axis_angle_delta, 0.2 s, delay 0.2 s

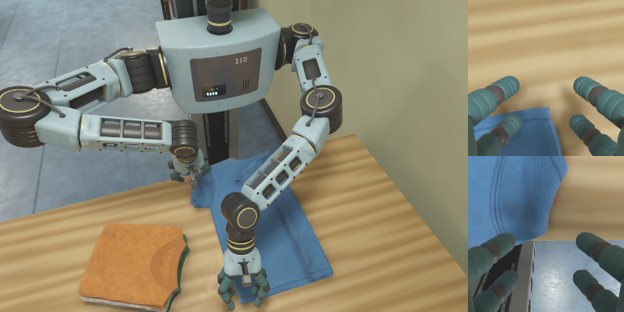R 250 -160 896, -24 0 -97, 0 -100 0, 49, tips 19 -33 131, 19 32 131, -19 32 131, -19 -32 131. L 622 -113 882, 60 -13 -79, -20 -98 1, 43, tips 19 30 131, 19 -30 131, -19 -30 131, -19 29 131. Base. Camera 711 -173 1567, -57 19 -80, 30 95 1

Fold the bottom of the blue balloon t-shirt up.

right position: -0.1 -0.2 -2.1; rotation: -0.44 -0.41 0.80 0.2; gripper: 4.6; thumb: 0.0 0.1 0.0; index: 0.0 -0.1 0.0; middle: 0.0 -0.1 0.0; ring: 0.0 0.1 0.0
left position: -0.1 -0.5 -1.5; gripper: 4.4; thumb: 0.0 0.0 0.0; index: 0.0 0.0 0.0; middle: 0.0 0.0 0.0; ring: 0.0 0.0 0.0
base: 0.0 0.0 0.0
